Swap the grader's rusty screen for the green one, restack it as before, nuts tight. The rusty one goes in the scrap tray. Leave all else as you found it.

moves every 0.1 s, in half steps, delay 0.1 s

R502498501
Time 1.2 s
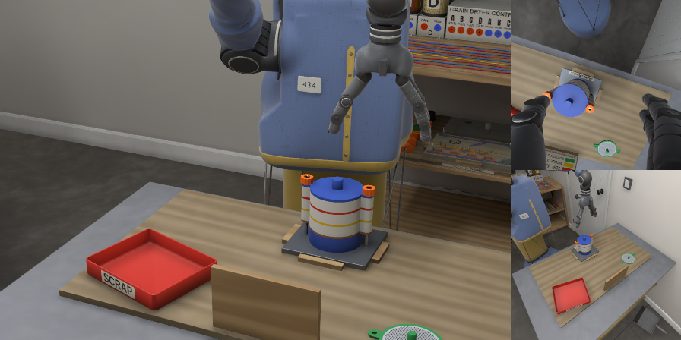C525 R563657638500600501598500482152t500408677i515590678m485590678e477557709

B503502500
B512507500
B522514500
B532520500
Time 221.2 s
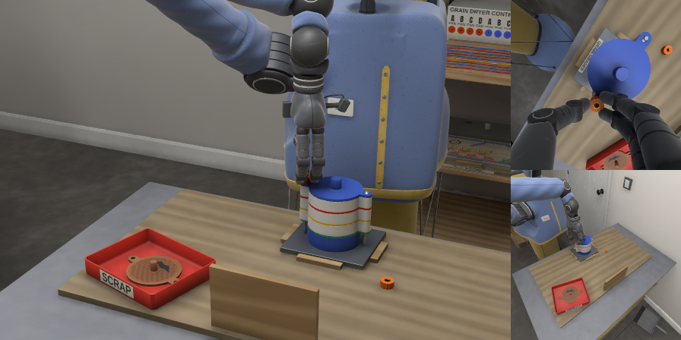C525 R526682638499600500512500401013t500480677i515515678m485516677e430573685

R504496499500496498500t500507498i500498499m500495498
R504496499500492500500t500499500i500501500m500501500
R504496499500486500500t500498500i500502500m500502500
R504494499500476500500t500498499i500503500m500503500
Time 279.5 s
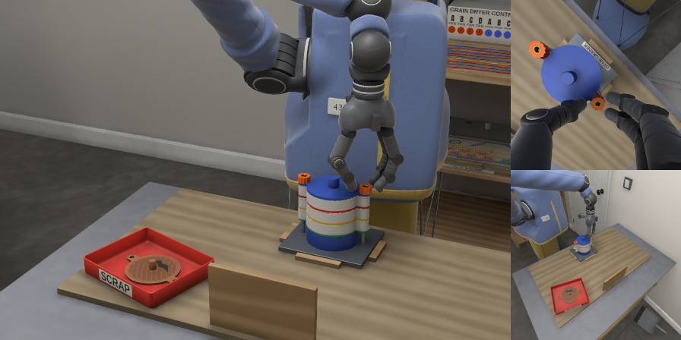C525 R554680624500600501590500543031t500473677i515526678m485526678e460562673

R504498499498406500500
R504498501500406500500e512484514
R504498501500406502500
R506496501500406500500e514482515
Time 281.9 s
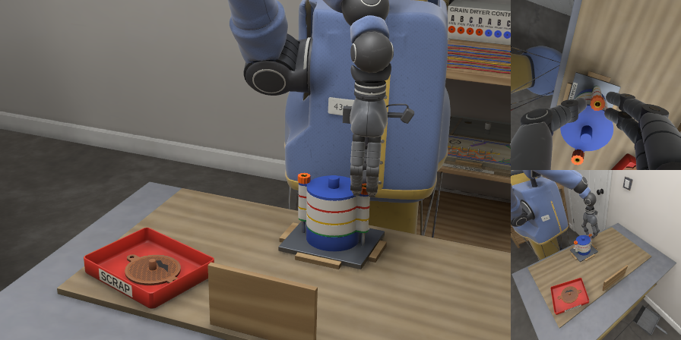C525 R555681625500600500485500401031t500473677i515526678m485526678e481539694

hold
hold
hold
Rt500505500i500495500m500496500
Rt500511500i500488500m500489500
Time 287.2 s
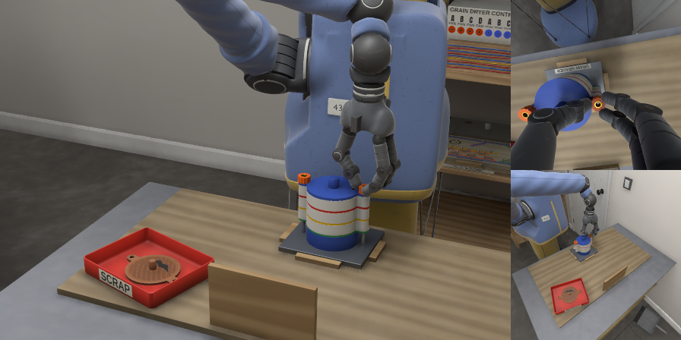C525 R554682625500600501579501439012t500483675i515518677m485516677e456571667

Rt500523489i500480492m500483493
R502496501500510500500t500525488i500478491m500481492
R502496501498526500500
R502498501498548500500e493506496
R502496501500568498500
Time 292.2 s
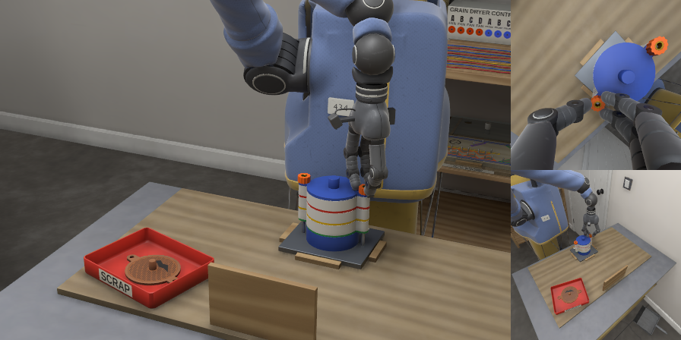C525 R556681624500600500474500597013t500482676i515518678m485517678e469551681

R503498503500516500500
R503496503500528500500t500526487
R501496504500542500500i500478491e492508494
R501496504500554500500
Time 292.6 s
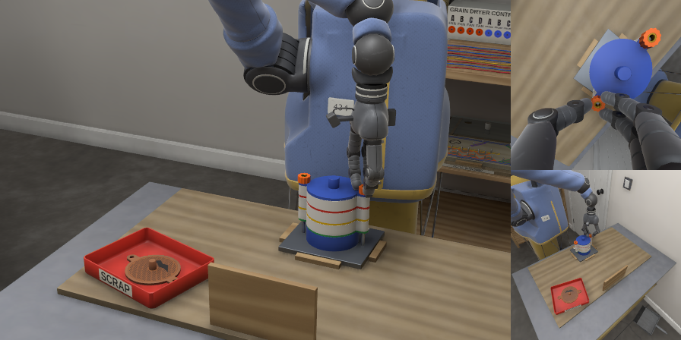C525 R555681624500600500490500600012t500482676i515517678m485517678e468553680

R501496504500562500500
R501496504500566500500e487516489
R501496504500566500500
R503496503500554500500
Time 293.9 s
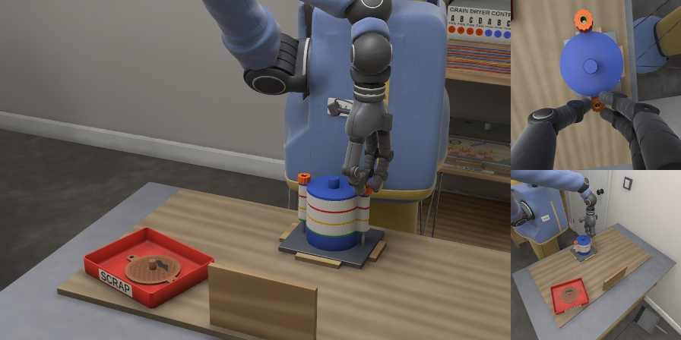C525 R555681624500600500564501576011t500482676i515514677m485518678e464557677

R504498501502530500500
Rt500525488i500489495m500474489
hold
R506498499
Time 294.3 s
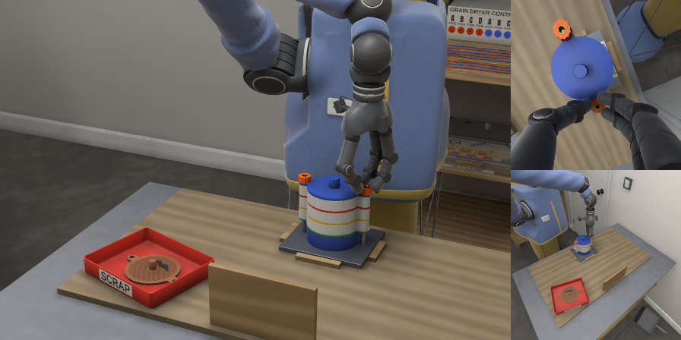C525 R554681625499600500580500560010t500483675i515511676m485520678e463559676

R506498499500498498500t500514494i500494497m500485494
R506498499500490498500t500501500i500499500m500498500e500498502
R508498498500486500500t500499500i500501500m500501500
R508498498500488500500t500498500i500502500m500502500
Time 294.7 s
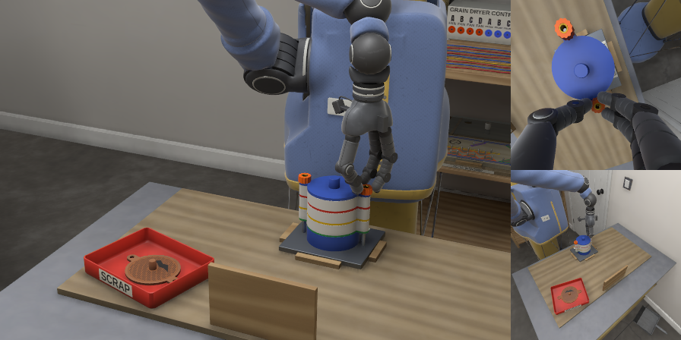C525 R554681625500600500577500564012t500482676i515512677m485521679e463558676

R506498499500492500500t500497499i500503499m500503499
Rt500493500i500511500m500507500
Rt500491501i500515501m500507500
Rt500494501i500517502m500504500
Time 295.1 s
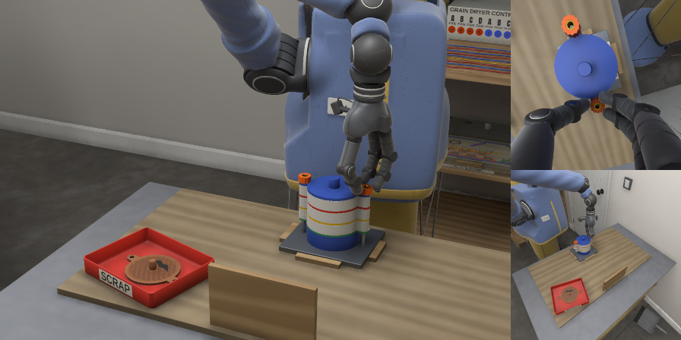C525 R554682624500600500573500569023t500476676i515516676m485526678e463558676

Rm500500499
R502494501t500493500i500509500m500505499
R500482502t500486500i500512500m500513500
R503466505
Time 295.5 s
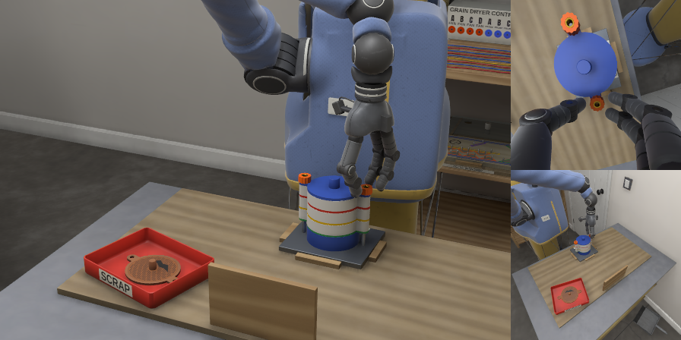C525 R555681624500600500573500569037t500471676i515531678m485528678e464557676

R506448509i500506500
R517434519m500503500e506472534
R532428538e513466538
R546432555e519468535
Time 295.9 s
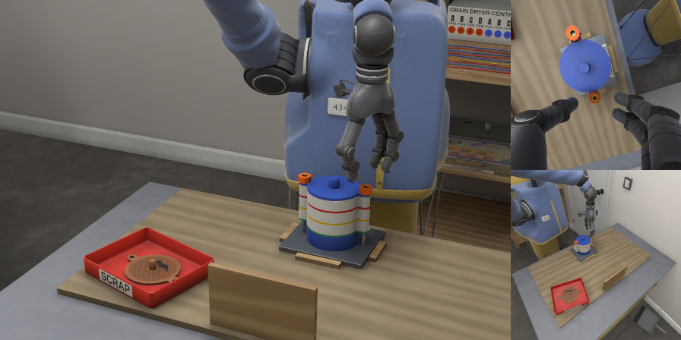C525 R556671626500600500573500569060t500458676i515540678m485540678e464553682

R552438562e520472530
R552446562e519476526
R549454560e517480521
R540466548e513486513
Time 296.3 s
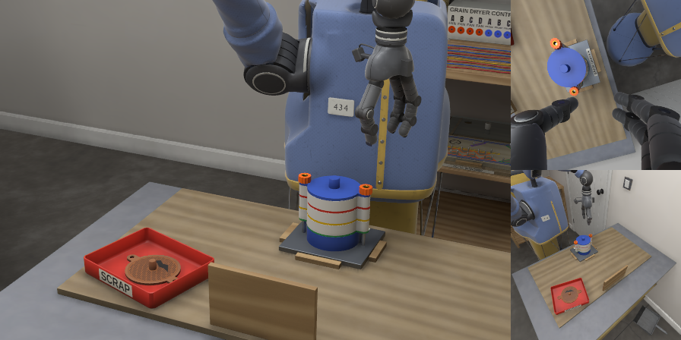C525 R567657639500600500573501568060t500458676i515540678m485540678e468546690

R528478532e508494506
R517488519e502498501
hold
R503498503
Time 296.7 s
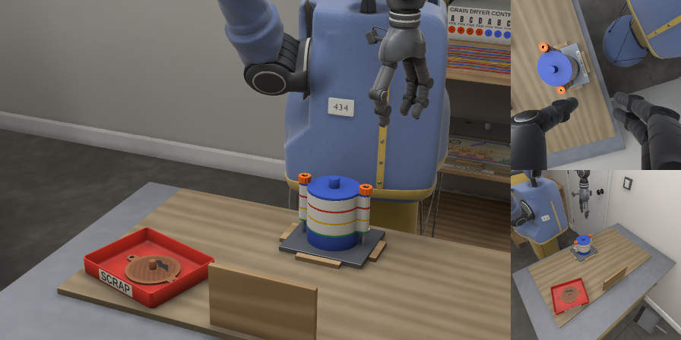C525 R573651646500600500573500568060t500458676i515540678m485540678e471543692

hold
hold
hold
hold
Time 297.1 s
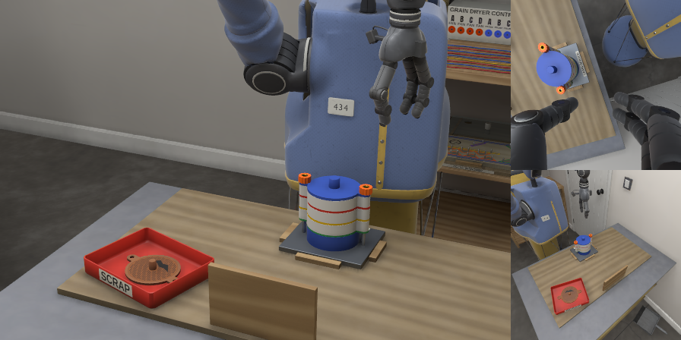C525 R573651646500600500573500568060t500458676i515540678m485540678e471543692

hold
hold
hold
hold
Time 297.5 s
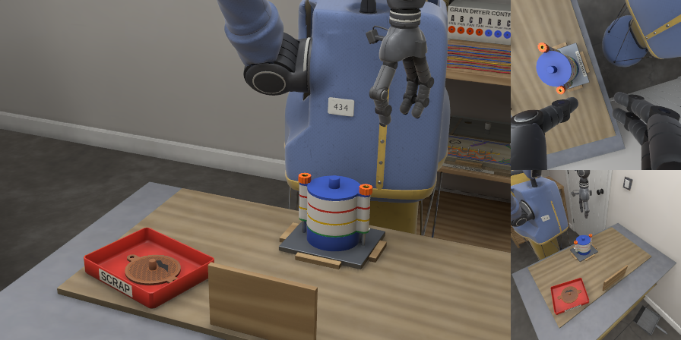C525 R573651646500600500573500568060t500458676i515540678m485540678e471543692

hold
hold
hold
hold
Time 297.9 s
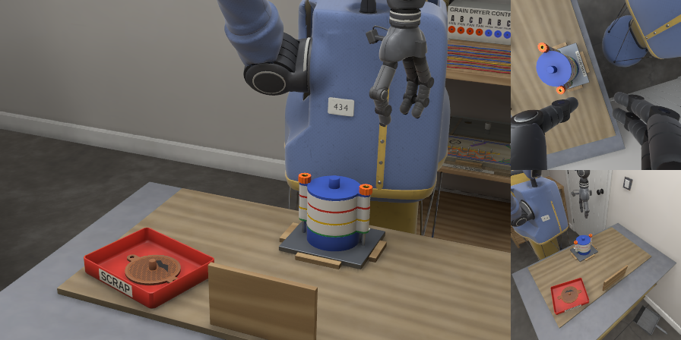C525 R573651646500600500573500568060t500458676i515540678m485540678e471543692

done
